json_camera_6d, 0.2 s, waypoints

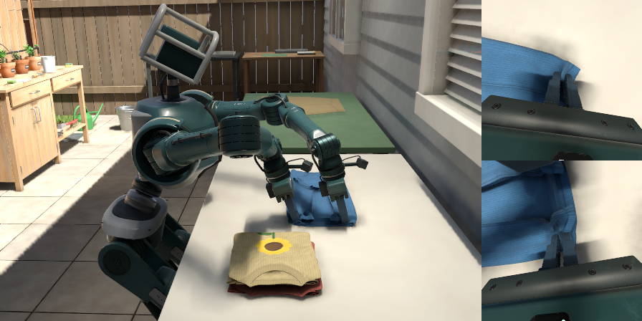R 152 155 1399, 37 90 25, -8 29 -95, 7. L 287 156 1386, 29 92 25, -9 29 -95, 8. Base. Camera 1387, -3 -95 -30
{"right": {"position": [0.152, 0.155, 1.399], "rotation": [0.925, -0.335, -0.180, -0.079, 0.294, -0.952], "gripper": 0.007}, "left": {"position": [0.287, 0.156, 1.386], "rotation": [0.953, -0.252, -0.168, -0.093, 0.287, -0.954], "gripper": 0.008}, "base": [0.000, 0.000, 0.000]}

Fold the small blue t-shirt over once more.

{"right": {"position": [0.152, 0.154, 1.401], "rotation": [0.926, -0.331, -0.180, -0.079, 0.296, -0.952], "gripper": 0.007}, "left": {"position": [0.287, 0.156, 1.388], "rotation": [0.954, -0.249, -0.167, -0.092, 0.289, -0.953], "gripper": 0.008}, "base": [0.000, 0.000, 0.000]}
